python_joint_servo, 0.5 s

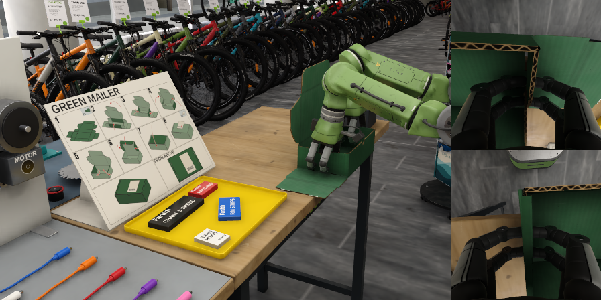R joints -13 10 23 77 124 142 49, 521 -101 860, 1 0 -100, 4 100 0, 5, tips 19 -9 127, 18 12 127, -18 13 127, -18 -8 129. L joints -11 -5 39 73 137 120 59, 532 119 849, 18 0 -98, 0 100 0, 0, tips 18 9 130, 18 -5 130, -18 -7 130, -18 7 130. Torso joints 741. Base. Camera 106 1263 1341, 50 -80 -34, -85 -52 -4
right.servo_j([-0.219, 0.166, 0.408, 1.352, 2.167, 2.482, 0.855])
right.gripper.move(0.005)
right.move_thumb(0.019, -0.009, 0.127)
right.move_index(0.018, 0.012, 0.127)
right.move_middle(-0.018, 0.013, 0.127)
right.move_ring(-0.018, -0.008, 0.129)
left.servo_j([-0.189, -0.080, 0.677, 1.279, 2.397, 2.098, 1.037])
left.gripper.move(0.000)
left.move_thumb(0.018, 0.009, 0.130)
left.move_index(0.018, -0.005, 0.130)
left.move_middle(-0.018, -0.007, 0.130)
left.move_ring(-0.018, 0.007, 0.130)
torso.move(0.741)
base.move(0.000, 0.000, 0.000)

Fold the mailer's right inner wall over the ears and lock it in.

right.servo_j([-0.223, 0.169, 0.409, 1.350, 2.169, 2.484, 0.853])
right.gripper.move(0.010)
right.move_thumb(0.019, -0.011, 0.127)
right.move_index(0.018, 0.015, 0.127)
right.move_middle(-0.018, 0.015, 0.127)
right.move_ring(-0.018, -0.011, 0.129)
left.servo_j([-0.192, -0.079, 0.673, 1.276, 2.399, 2.094, 1.039])
left.move_thumb(0.018, -0.003, 0.123)
left.move_index(0.018, 0.014, 0.115)
left.move_middle(-0.018, 0.013, 0.116)
left.move_ring(-0.018, -0.015, 0.114)
